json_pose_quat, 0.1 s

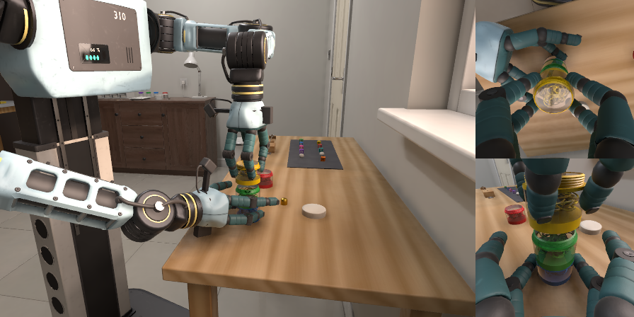R 460 17 818, 30 93 -19, 95 -31 0, 112, tips 19 -66 131, 19 66 131, -19 30 137, -19 -30 137. L 462 22 889, 0 0 -100, -8 100 0, 30, tips 19 21 130, 19 -24 131, -19 -25 131, -19 22 131. Base. Camera 736 -501 1077, -48 84 -27, 87 49 -2
{"right": {"position": [0.460, 0.017, 0.818], "rotation": [0.374, -0.624, -0.454, -0.515], "gripper": 0.112, "thumb": [0.019, -0.066, 0.131], "index": [0.019, 0.066, 0.131], "middle": [-0.019, 0.030, 0.137], "ring": [-0.019, -0.030, 0.137]}, "left": {"position": [0.462, 0.022, 0.889], "rotation": [0.001, 0.042, -0.999, 0.002], "gripper": 0.030, "thumb": [0.019, 0.021, 0.130], "index": [0.019, -0.024, 0.131], "middle": [-0.019, -0.025, 0.131], "ring": [-0.019, 0.022, 0.131]}, "base": [0.000, 0.000, 0.000]}

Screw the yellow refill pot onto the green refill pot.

{"right": {"rotation": [0.373, -0.624, -0.454, -0.515], "middle": [-0.019, 0.017, 0.135], "ring": [-0.019, -0.015, 0.135]}, "left": {"position": [0.461, 0.022, 0.886], "gripper": 0.015, "thumb": [0.019, 0.005, 0.124], "index": [0.019, 0.002, 0.121], "middle": [-0.019, 0.002, 0.120], "ring": [-0.019, -0.003, 0.121]}}
